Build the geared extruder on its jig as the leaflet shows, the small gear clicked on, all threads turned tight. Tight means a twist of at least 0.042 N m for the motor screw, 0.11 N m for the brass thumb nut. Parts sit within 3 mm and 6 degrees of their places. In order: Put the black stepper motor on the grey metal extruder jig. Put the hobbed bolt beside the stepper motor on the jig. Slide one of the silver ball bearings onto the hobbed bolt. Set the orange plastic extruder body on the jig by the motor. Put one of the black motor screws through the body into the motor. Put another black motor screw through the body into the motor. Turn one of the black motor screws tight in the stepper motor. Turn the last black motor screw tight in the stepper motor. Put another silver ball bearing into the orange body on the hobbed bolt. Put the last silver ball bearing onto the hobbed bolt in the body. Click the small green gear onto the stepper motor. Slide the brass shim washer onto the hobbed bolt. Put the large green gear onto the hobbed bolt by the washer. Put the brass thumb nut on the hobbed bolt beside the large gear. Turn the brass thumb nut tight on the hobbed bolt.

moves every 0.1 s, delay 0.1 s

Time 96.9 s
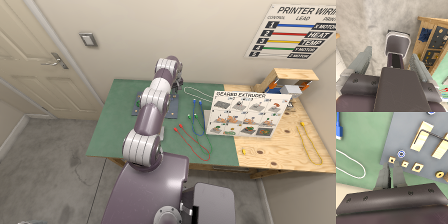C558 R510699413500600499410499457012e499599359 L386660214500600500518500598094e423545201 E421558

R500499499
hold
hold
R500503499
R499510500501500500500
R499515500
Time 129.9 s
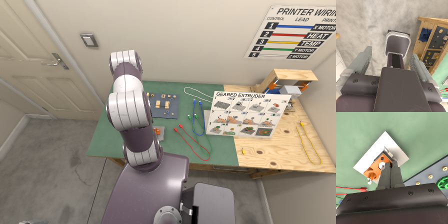C558 R465698342500600500433500574006e468571333 L386661215500600500518500598094e423546202 E421558

R500499498500555500500
R500499498500554501500
R501499498500554501500e499499507 Le501500500
R501499498500555501500e498499512 Le502500500
R500499498500555501500
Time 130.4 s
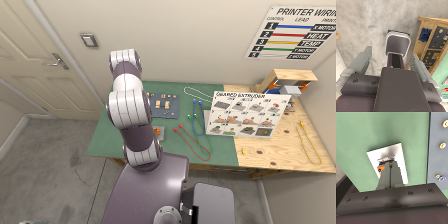C558 R465699342500600501534499594006e468571336 L386661215500600500518500598094e424547202 E421558

R500499498499554500500e499500506 Le501500500
R501499498499547500500
R501499498500537500500
R500499498500521500500
hold
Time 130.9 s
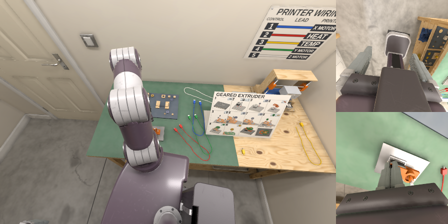C558 R465699342500600500590500544006e467571337 L386662215500600500518500598094e424547202 E421558

hold
hold
R501500498500499500510
R501500498500499500507
hold
hold
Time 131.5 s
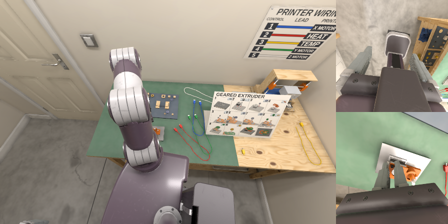C558 R465699342500600500590500543013e467572338 L386662215500600500518500598094e424547202 E421558

R500494499
R500486499
R500484499500491500500
R501490499500476500500
R501496499500462500500
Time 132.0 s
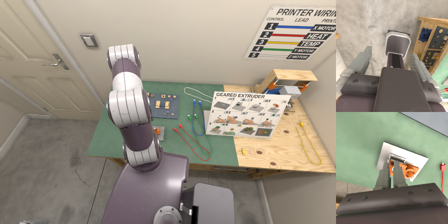C558 R465694342500600500585500553013e468567335 L386662215500600500518500598094e424547202 E421558

R501498499500451500500
R500499499500446500500
R500500499500444500500
R501500499500444500500e501501501
R501499499500443500500e501500500
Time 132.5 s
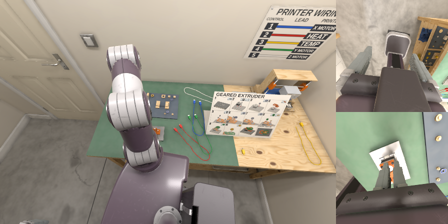C558 R465694342500600500502500600013e468567333 L386662215500600500518500598094e424547202 E421558

R501499499500445500500
R501499499500444500500
R501499498500444500500
R500499499501444500500
R500499499501444500500
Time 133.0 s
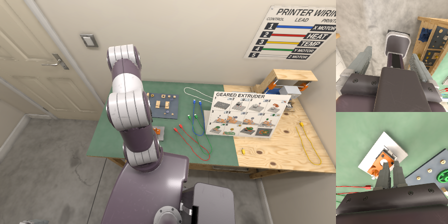C558 R465694341499600500412500547013e468567332 L386661215500600500518500598094e424547202 E421558

R501499499500444499500
R501499499500444499500
R500500500500445500500
R500499500500445500500
R501499499500444500500
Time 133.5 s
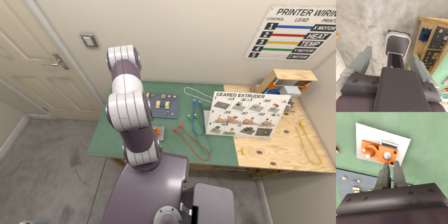C558 R465694342499600500418499443013e468567333 L386661215500600500518500598094e424547202 E421558

R501500499501448499500
R501501499501456499500
R500504499500471500500
R500509499500488500500
R501510500
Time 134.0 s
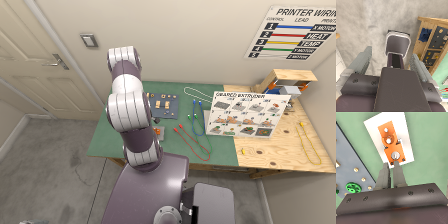C558 R465696341500600500482500402013e468569333 L386661215500600500518500598094e424547202 E421558

R501507499
R500504499
hold
hold
hold
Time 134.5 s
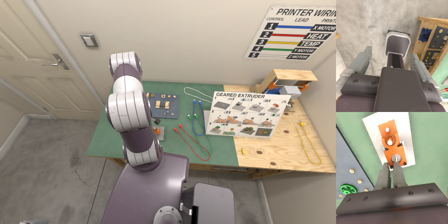C558 R465699341500600500482500402013e468572332 L386661215500600500518500598094e424547202 E421558

R501499499500500500495
hold
R501499499500500500497
hold
R501499499500508500500
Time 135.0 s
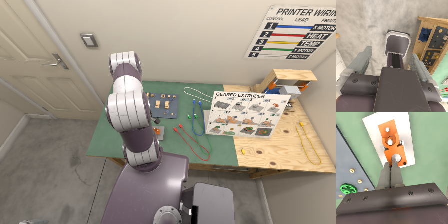C558 R465699341500600500482500402006e468572332 L386661215501600500518500598094e424547202 E421558

R501499499500523500500
R501499499500538501500
R500499499500550501500
R500499498500555500500
R500499498500556500500
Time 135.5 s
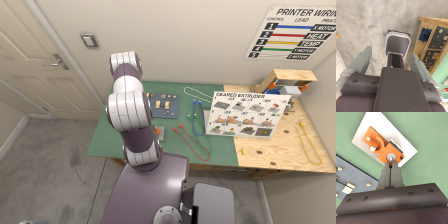C558 R465699342500600500419500441006e468572332 L386661215500600500518500598094e424547202 E421558

R501499498500556501500
R501499498500556501500
R500499498500557501500
R500499498500556501500
R500499498500555501500
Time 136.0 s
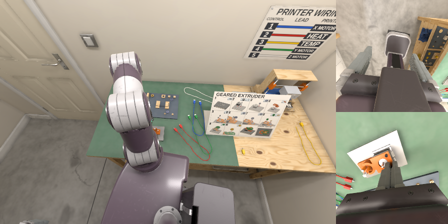C558 R465699342500600500411500546006e468572332 L386661215500600500518500598094e424547202 E421558

R500499498499556500500
R500499498499555500500
R500499498500556500500
R500499498501557501500
R500499498500556501500
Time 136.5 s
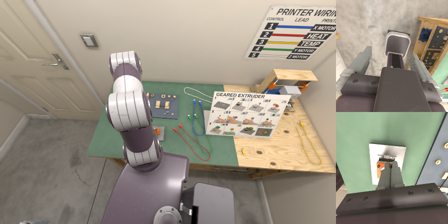C558 R465699342500600500500500600006e468572333 L386661215500600500518500598094e424547202 E421558

R500499498500556500500
R500500498499556500500e498499511 Le501500500
R500500498500551501500
R500500498500543500500
R500499498499529500500e498500506 Le501500500
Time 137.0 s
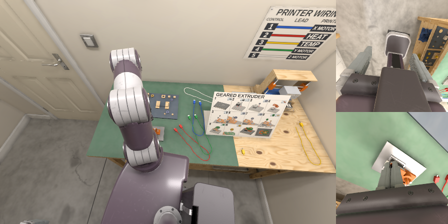C558 R465699342500600500585500553005e467572337 L386662215500600500518500598094e424548201 E421558

R500499498500512500500
R500499498500502500500
hold
hold
R500499498500499501510
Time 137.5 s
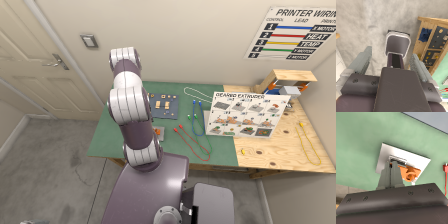C558 R465700342500600500590500543005e467572338 L386662215500600500518500598094e424548201 E421558

R500499498500499501507
hold
hold
R501495499
R501487499
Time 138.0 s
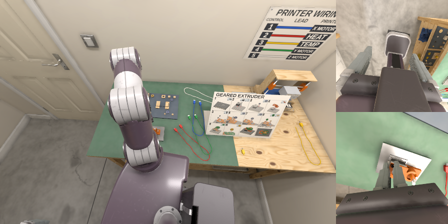C558 R465699341499600500590501544012e467571338 L386662215500600500518500598094e424548202 E421558

R500485500500492500500
R500490499500478500500
R501495498500465500500
R501498499500455500500
R501499499500449500500
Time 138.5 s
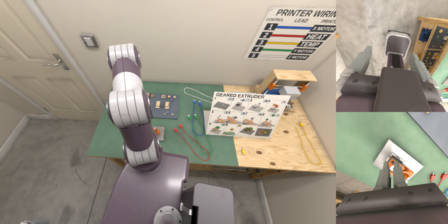C558 R465694342499600500558501582012e468567335 L386662215500600500518500598094e424548202 E421558

R500499499501448500500
R500500499501448500500e500501497
R501499499500449500500
R501499499500449500500e500500501
R501500499500449500500
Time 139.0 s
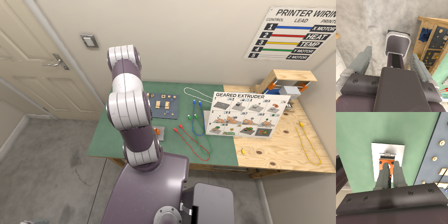C558 R465694342499600500462500592012e468567333 L386662215500600500518500598094e424548202 E421558

R501499499500448500500
R501499498500448500500
R501499499501448500500
R501499499501449500500
R501500499500454499500
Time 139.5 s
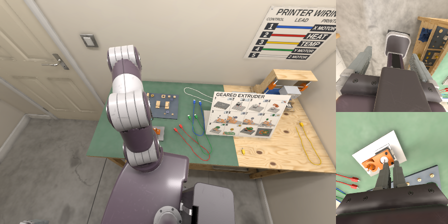C558 R465694341499600500401499516012e469567333 L386662215500600500518500598094e424548202 E421558

R500501500500460499500
R500504499500472500500
R501510499500489500500
R501511499
R500507499
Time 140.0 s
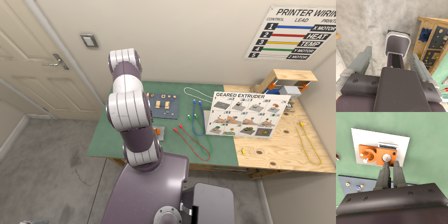C558 R465698341500600500404500474012e468571333 L386662215500600500518500598094e424548202 E421558

R500503499
hold
hold
R501499499
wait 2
R500499499500500500495
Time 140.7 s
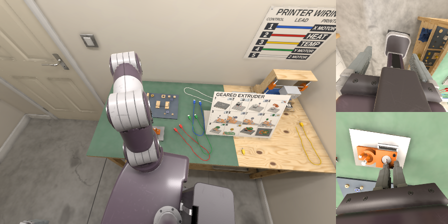C558 R465699341500600500403500474012e468572333 L386662215500600500518500598094e424548202 E421558

hold
R500500499500500500497
hold
R501500499500508501500
R501500499500522501500
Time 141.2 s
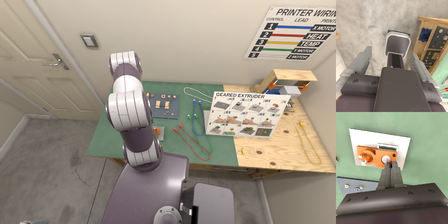C558 R465699341499600500402499479005e468572333 L386662215500600500518500598094e424548202 E421558

R500500499500536500500
R500500499500547500500
R500500499500552500500
R501500498500553500500
R501500498500554500500
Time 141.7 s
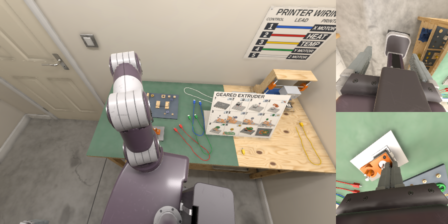C558 R465699342500600500421500561006e468572333 L386662215500600500518500598094e424548202 E421558

R501500498500554500500
R501500498500554500500
R501500497500554501500
R501500497499555501500
R502500497499554500500e499500507 Le499500500
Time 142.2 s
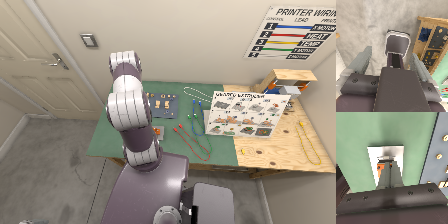C558 R465699342499600501512500599005e468571335 L386662215500600500518500598094e424548202 E421558

R501500496499549500500
R501500496499541500500e499501506 Le501500500
R501500496499529500500
R501500496499513500500
hold
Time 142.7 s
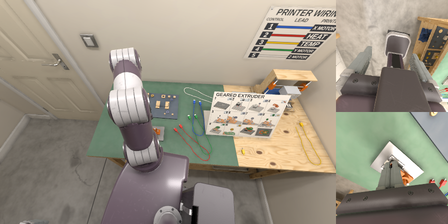C558 R465699342500600500569500572005e467571336 L386662215500600500518500598094e424548201 E421558

hold
R501500496499500500510
R501500496499500500508
hold
hold
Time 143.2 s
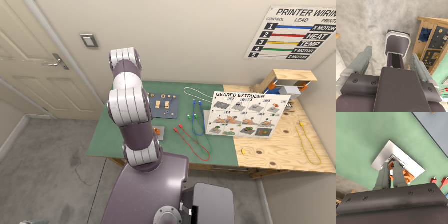C558 R465699341500600500569500572013e467572337 L386662215500600500518500598094e424548202 E421558

hold
hold
R500491499
R500484499501498500500e500485498 Le501500500
R501486498501485500500e500487503 Le502500500
R501493497500469500500e501494500
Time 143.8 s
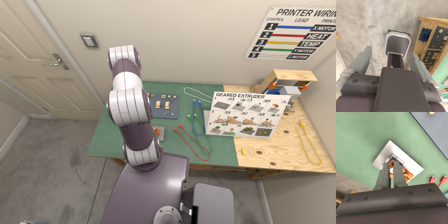C558 R465695341500600500566500575013e467567337 L386662215501600500518500598094e425549202 E421558

R500498497500456500500
R500499497500448500500
R501499497500446500500
R501499496500445500500
R501499496500445500500
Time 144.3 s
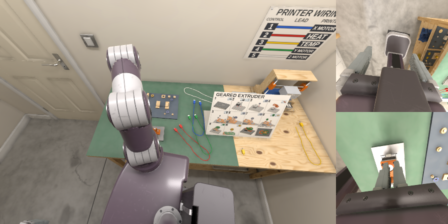C558 R465694340500600500481500598013e468567332 L386662215500600500518500598094e425549201 E421558

R501499496500445500500
R501500497500446500500
R500500497500446500500
R500499497500445500500
R501499496500446500500
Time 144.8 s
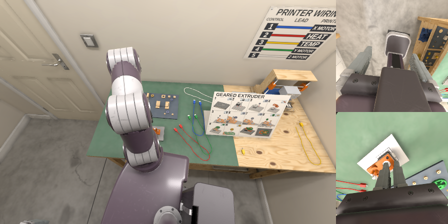C558 R465694339499600500404500530013e468567330 L386662215500600500518500598094e425549201 E421558

R501499496500446500500
R501499497501445500500
R500499497501446500500
R500499496500445500500
R501499497500445499500
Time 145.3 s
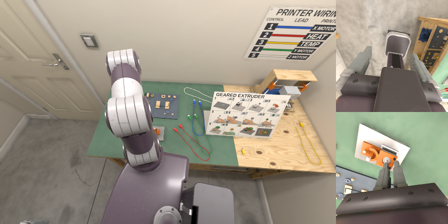C558 R465694337499600500428499430013e468567329 L386662215500600500518500598094e425549202 E421558

R501500497500446499500
R500500497500446500500
R500499497500446500500
R500499497501445500500
R500499496501446500500
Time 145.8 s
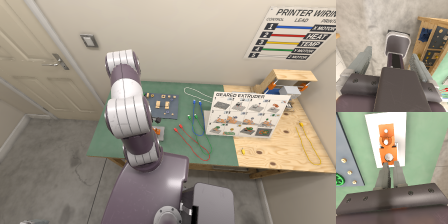C558 R465694336500600499526500403013e468567327 L386662215500600500518500598094e425549201 E421558

R500499496500445500500
R500499497500447500500
R500500498501454500500
R501502498501464500500
R501507498500479500500
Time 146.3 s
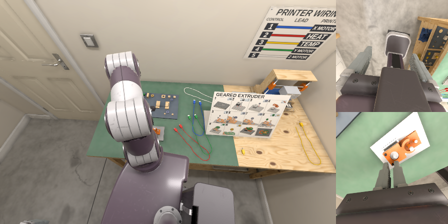C558 R465695334499600500595501467013e469568325 L386662215500600500518500598094e425549201 E421558

R500510499
R500509499
R501506499
R501502499
hold
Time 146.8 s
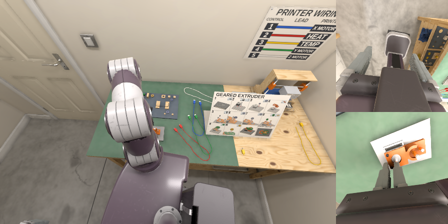C558 R465699334499600500598501478013e469572325 L386662215500600500518500598094e425549201 E421558

hold
R500499499500500500487
hold
hold
hold
R501499499500508500500
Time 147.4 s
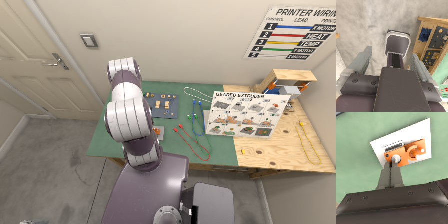C558 R465699334499600500598501478006e468572325 L386662215500600500518500598094e425549201 E421558

R501499499500523500500
R500499499500537500500
R500500499500547500500
R500500499500552500500
R500500499500553500500
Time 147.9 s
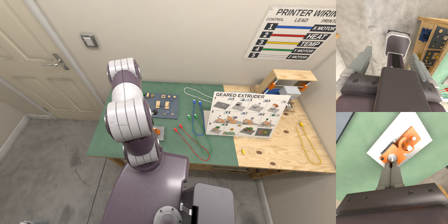C558 R465699334500600500566500425006e468572325 L386662215500600500518500598094e425549202 E421558

R500500499500554501500
R500500499500554501500
R499500500499554501500
R499500500499554501500
R500499500500554500500
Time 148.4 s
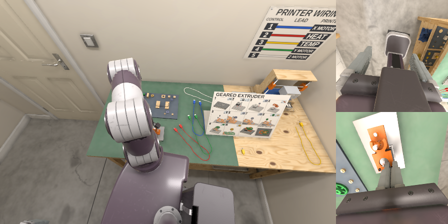C558 R465699334500600500467499405006e468572326 L386662215500600500518500598094e425549202 E421558

R500500500500553500500
R500500500500553500500
R500499500500554501500
R500499500500554501500
R500500500500553500500
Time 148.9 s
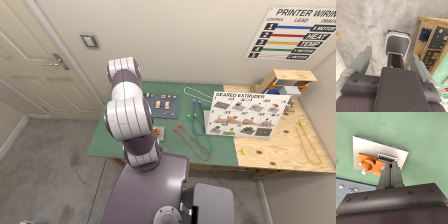C558 R465699334499600499402499481005e468572327 L386662215500600500518500598094e425549202 E421558

R500500500500554500500
R501500500500553500500
R501500500500553500500
R501500499500554500500e500500500
R501499499500554500500
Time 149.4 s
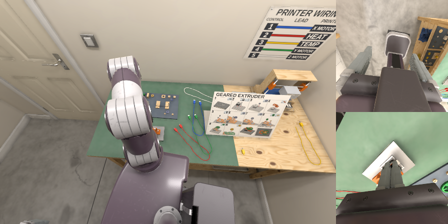C558 R465699334500600500435500576005e468572328 L386662215501600500518500598094e425549202 E421558

R501499499500553500500e498500507 Le501500500
R500499499500553501500e498500511 Le501500500
R500500499500553501500
R501500499500554500500
R501499499500554500500
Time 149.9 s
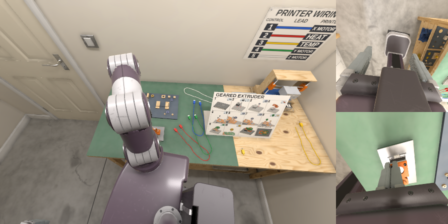C558 R465700334499600500533500594005e466572333 L386662215500600500518500598094e425549201 E421558

R500499498499549500500
R500499498499541500500
R501499498500528500500e499500500
R501499498500513500500
hold
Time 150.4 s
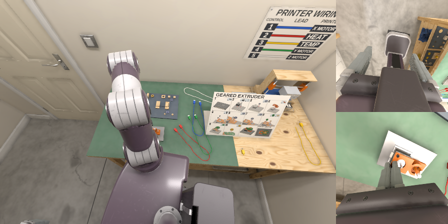C558 R465699334499600500589501546005e466571334 L386662215500600500518500598094e426549201 E421558

hold
hold
R501499498500499500510
R501499498500500500507
R500499499500500500500
hold
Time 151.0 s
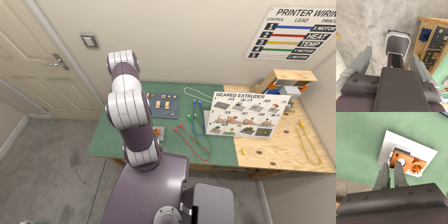C558 R465699334499600500589501546012e466572334 L386662215500600500518500598094e426549201 E421558

R500495499
R501487499
R501485500500492500500e501486497 Le501500500
R501490499500477500500e501491498
R501496499500462500500e500497496 Le498499501
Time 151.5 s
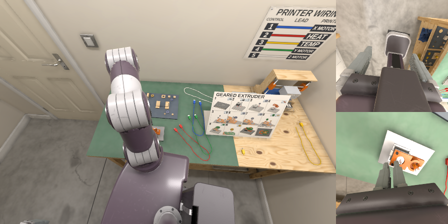C558 R465695334499600500584500555012e467567332 L386662215501600500518500598094e426550201 E421558

R500499499500451500500e501499496
R500499499501446500500
R501499499501445500500
R501499499500445500500
R501499499500444500500
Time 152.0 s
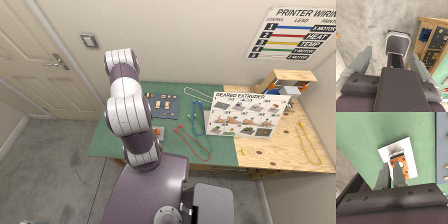C558 R465694334499600500502500600012e468567327 L386662215500600500518500598094e425549201 E421558

R501499499500445500500
R501499500500445500500
R501499500500446500500
R500500499500445500500
R500500499501446500500
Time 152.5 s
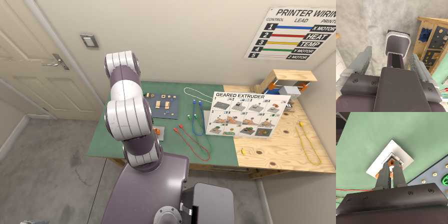C558 R465694334499600500413500550012e468567326 L386662215500600500518500598094e425549201 E421558

R501499499501445500500
R501499499500446500500
R501499499500445499500
R501499499500445499500
R500499499500445500500
